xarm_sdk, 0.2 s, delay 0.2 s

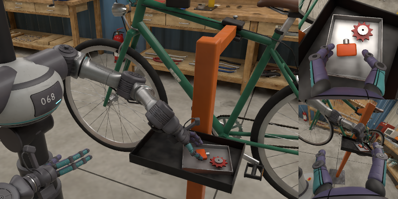R 313 -152 163, 10 99 -7, 90 -6 42, 83, tips 0 -50 96, 8 49 97, -8 49 97. L 511 161 30, 60 32 -73, 37 -92 -10, 52, tips 0 32 96, 8 -30 97, -8 -34 97. Camera 685 -530 560, -39 80 -46, 90 43 -1
right.set_servo_cartesian([312.7, -151.7, 162.6, 99.4, -64.7, 165.7])
right.set_gripper_position(850)
right.move_thumb(0.0, -49.8, 96.1)
right.move_index(7.6, 49.0, 96.9)
right.move_middle(-7.6, 49.0, 96.9)
left.set_servo_cartesian([511.2, 160.9, 29.8, -172.5, -42.6, 17.0])
left.set_gripper_position(534)
left.move_thumb(0.0, 31.9, 96.1)
left.move_index(7.6, -29.9, 96.7)
left.move_middle(-7.6, -33.6, 96.8)

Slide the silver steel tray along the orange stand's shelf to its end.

right.set_servo_cartesian([312.5, -151.5, 162.7, 99.4, -64.7, 165.7])
left.set_servo_cartesian([495.8, 141.1, 44.3, -176.6, -35.2, 15.5])
left.set_gripper_position(535)
left.move_thumb(0.0, 32.3, 96.3)
left.move_index(7.6, -31.1, 96.8)
left.move_middle(-7.6, -31.6, 96.8)
